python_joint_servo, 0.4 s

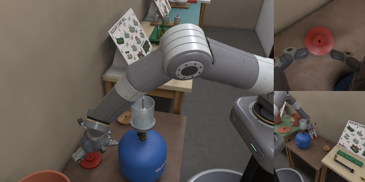R joints -12 59 -25 94 9 20 127, 690 -156 79, 21 -30 -93, -82 -58 0, 48, tips 0 -37 158, 30 118 163, 0 34 160, -30 116 164. Torso joints 703. Base. Camera 569 497 865, -10 -80 -59, -99 12 -1
arm.servo_j([-0.202, 1.036, -0.444, 1.633, 0.157, 0.352, 2.219])
arm.gripper.move(0.048)
arm.move_thumb(0.000, -0.037, 0.158)
arm.move_index(0.030, 0.118, 0.163)
arm.move_middle(0.000, 0.034, 0.160)
arm.move_ring(-0.030, 0.116, 0.164)
torso.move(0.703)
base.move(0.000, 0.000, 0.000)

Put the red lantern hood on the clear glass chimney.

arm.servo_j([-0.160, 1.125, -0.422, 1.560, 0.180, 0.324, 2.212])
arm.move_index(0.030, 0.125, 0.157)
arm.move_middle(0.000, 0.035, 0.160)
arm.move_ring(-0.030, 0.121, 0.160)
